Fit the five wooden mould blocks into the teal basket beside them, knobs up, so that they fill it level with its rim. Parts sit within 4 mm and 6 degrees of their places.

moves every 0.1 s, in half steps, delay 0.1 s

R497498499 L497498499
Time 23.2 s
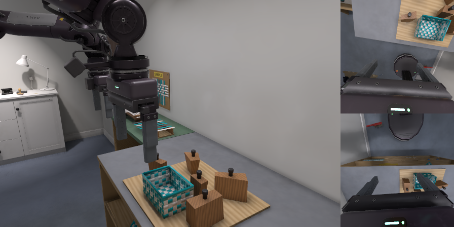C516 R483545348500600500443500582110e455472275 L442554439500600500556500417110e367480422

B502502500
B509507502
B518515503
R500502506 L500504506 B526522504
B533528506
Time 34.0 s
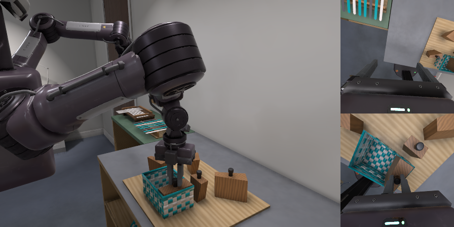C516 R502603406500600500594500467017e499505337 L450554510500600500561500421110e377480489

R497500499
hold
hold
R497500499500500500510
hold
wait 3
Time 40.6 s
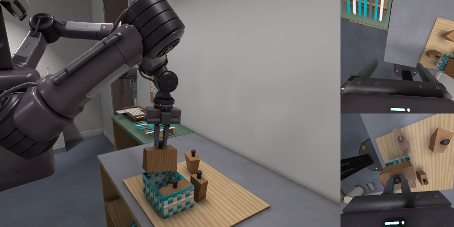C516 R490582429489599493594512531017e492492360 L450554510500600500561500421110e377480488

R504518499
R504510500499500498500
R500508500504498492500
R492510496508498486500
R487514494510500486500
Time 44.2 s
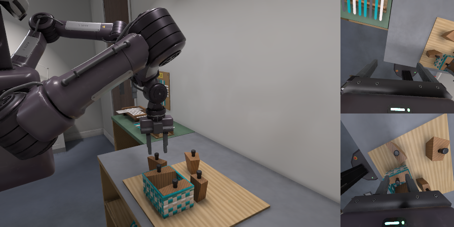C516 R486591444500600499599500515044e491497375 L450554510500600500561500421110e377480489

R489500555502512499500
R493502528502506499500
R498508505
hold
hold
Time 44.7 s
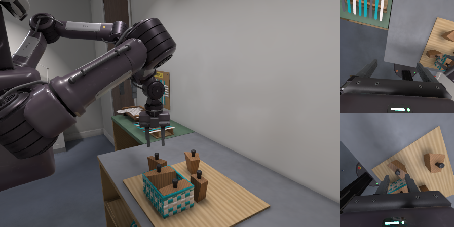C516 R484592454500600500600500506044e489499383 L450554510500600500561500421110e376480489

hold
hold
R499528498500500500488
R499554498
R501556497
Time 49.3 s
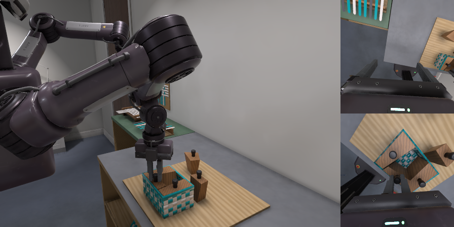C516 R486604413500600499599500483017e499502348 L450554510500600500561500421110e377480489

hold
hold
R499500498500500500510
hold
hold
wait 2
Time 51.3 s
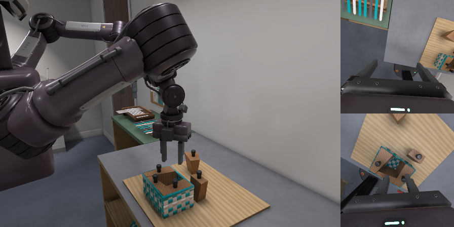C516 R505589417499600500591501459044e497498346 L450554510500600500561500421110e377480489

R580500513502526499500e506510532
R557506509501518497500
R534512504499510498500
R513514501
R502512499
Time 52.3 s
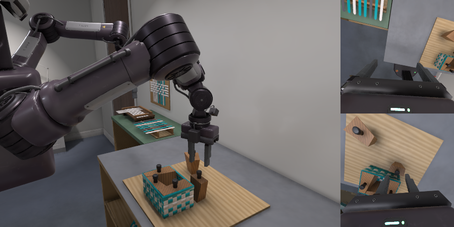C516 R522595420500600500582500443044e499502351 L450554510500600500561500421110e376480489

R499556498
R499540498e514536510
R497522499e510528505
R497508499500500500468
R497502499
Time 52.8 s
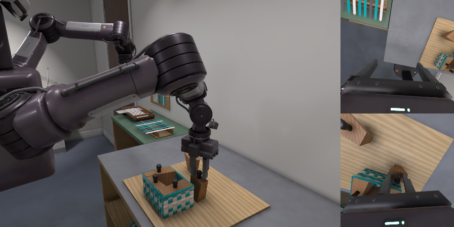C516 R522605420500600500582500443018e501508352 L450554510500600500561500421110e376480488

hold
hold
R497476499
R497450499500502500500
R496422500
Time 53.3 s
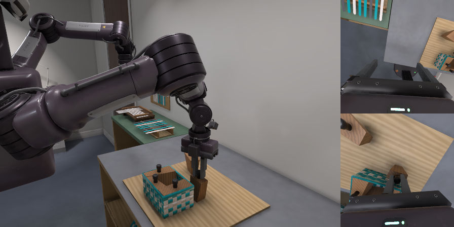C516 R522601420500600500582500443017e501506352 L450554510500600500561500421110e377480488

R491406499500502500500
R483400500500504500500e476450498
R469408503500504500500e470444500
R442436505500504500500e470450500
R421470506500504500500e477464500
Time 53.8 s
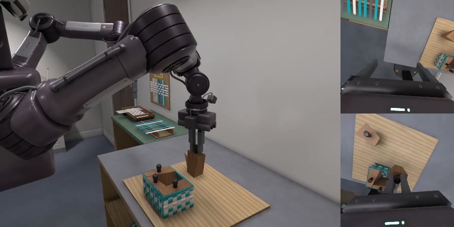C516 R514576420500600500580500440017e494493349 L450554510500600500561500421110e377480488

R423490505
R439498504500502500500
R467506502
R489510500
hold
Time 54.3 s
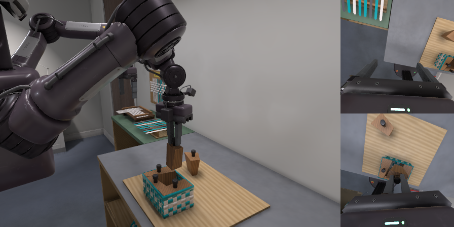C516 R501576422501600500579500439017e493491348 L450554510500600500561500421110e377480488

hold
hold
R497522499500500500500
R499550498
R502568499
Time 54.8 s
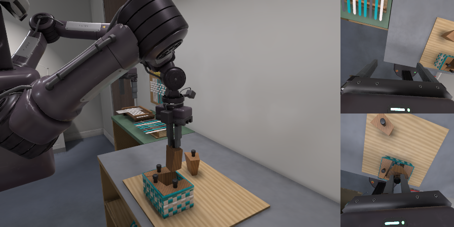C516 R501581422500600500579500439017e494494349 L450554510500600500561500421110e377480488

R502572499
R500568500500500500500e515526522
R500558500e511522524
R500546500
R500534500e513528512
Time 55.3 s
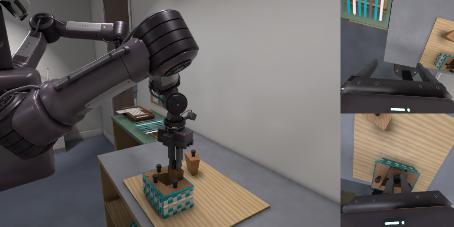C516 R502600422500600500579500439017e498501353 L450554510500600500561500421110e377480489

R500522500e512526508
R500512500e508522505
R499504498
hold
hold
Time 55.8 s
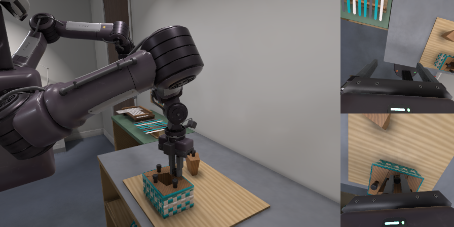C516 R503604422500600500579500439017e500505353 L450554510500600500561500421110e377480488

hold
R499500498500500500510
hold
hold
hold
hold
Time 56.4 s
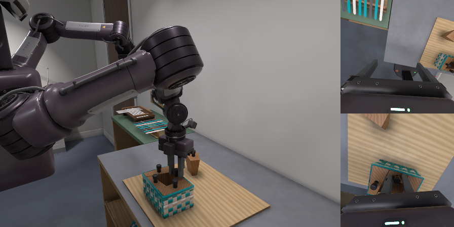C516 R503604422500600500579500439027e500505353 L450554510500600500561500421110e377480488

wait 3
R498476501
R500452506500502500517
R508436521500504500500
R517434539500504500500
R527454560500504500500
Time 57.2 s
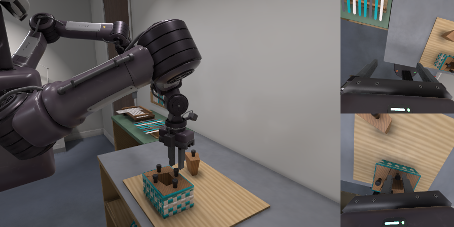C516 R504593425500600500578500437032e498500355 L450554510500600500561500421110e377480488

R535478577500506500500
R537494582500506500500
R537500582500504500500
R537502580499504498500
R535502577501504497500
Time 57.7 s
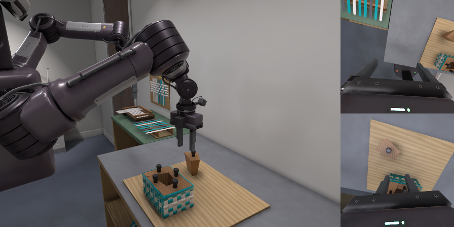C516 R515589449500600499575500433044e492503380 L450554510500600500561500421110e377480488

R529506562502504499500
R522510543
R512512521
R503510503
R499506496
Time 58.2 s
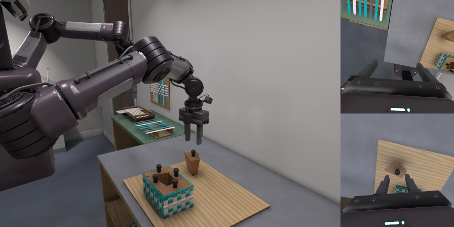C516 R521592460500600500574500432044e487508393 L450554510500600500561500421110e376480488

hold
hold
hold
R499528496500500500488
R498554494
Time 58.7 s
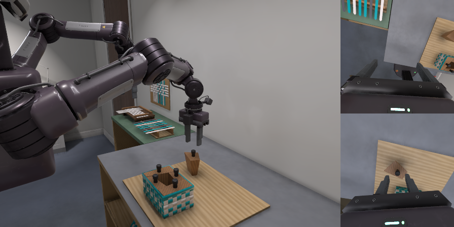C516 R520594460500600500574500432044e488510393 L450554510500600500561500421110e376480488

R500556494
R500540496
R499522496
R497508497502500499468
R499502496
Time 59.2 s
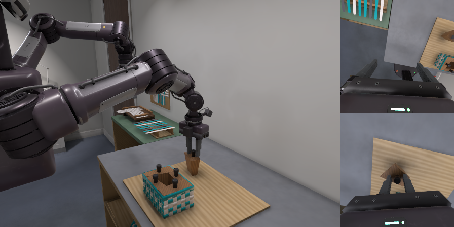C516 R520604460500600500574500432018e490515393 L450554510500600500561500421110e376480488

R499502496
R499502496
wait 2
R499476496
R498446494499496498500e485468506
R492416490500490500500
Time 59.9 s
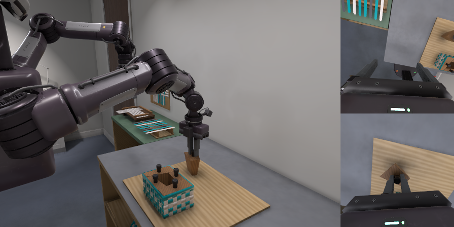C516 R521601460500600500574500433017e489511392 L450554510500600500561500421110e376480488

R483404478500486500500
R477408462500482500500
R469422445500480500500
R459444430501478502500
R450464418499476503500
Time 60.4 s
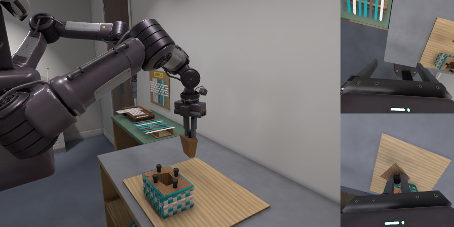C516 R513577449500600501585500447017e489495377 L450554510500600500561500421110e376480489

R448482413498478501500
R445494412500478500500
R443498410501480502500e509490411
R446500413499482503500
R456500427498486501500
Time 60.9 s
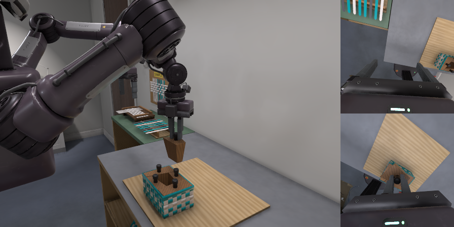C516 R499575425500600501594500465017e492491351 L450554510500600500561500421110e377480489

R464500445500490500500
R480504469
R494510489
hold
hold
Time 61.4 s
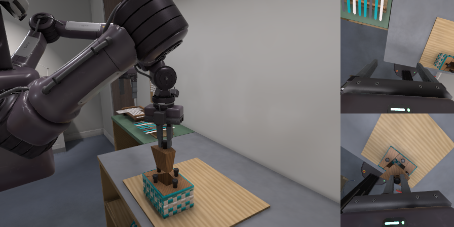C516 R494577418500600501595500470017e493492344 L450554510500600500561500421110e377480488

hold
hold
R497524497
R497550499500498500500
R498566501
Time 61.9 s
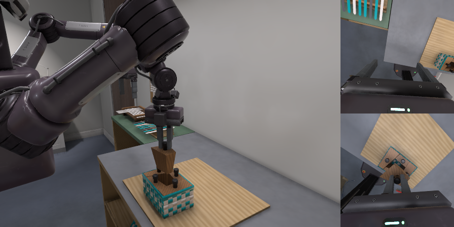C516 R494582418500600501595500470017e495494345 L450554510500600500561500421110e377480489

R499572498e516524520
R497568497
R497558499
R497546499
R497534499
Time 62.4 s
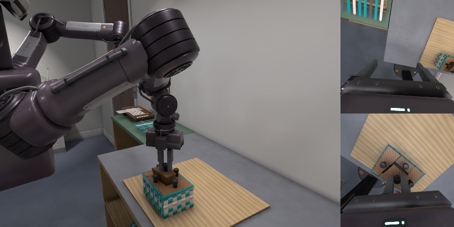C516 R494600418500600500596500470017e499501349 L450554510500600500561500421110e377480489

R499522498
R499512498
hold
hold
R497500499500500500510
hold
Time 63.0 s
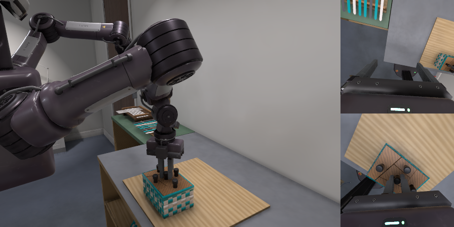C516 R494604418500600501595500470017e499503350 L450554510500600500561500421110e377480489

hold
hold
hold
hold
R497494499
R497478499
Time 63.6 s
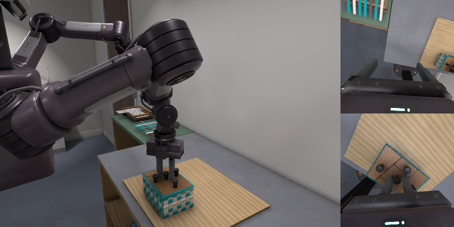C516 R494603418500600500596500470027e499503350 L450554510500600500561500421110e377480489

R499456498500500500540
R499432498500500500540
R495418498500500500540e479464489
R488412496500500500540e476460488
R480414493498500501540
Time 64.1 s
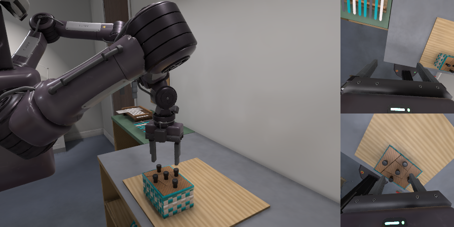C516 R493585417500600501596500470067e495495345 L450554510500600500561500421110e377480489

R463426488498500501540e476466488
R451444484499500498540e469460486
R454468485499500498535e477470489
R463486488
R481496494
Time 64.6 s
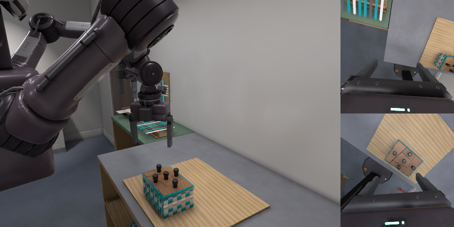C516 R482572414501600500596499470108e489487341 L450554510500600500561500421110e377480489

hold
hold
hold
hold
hold
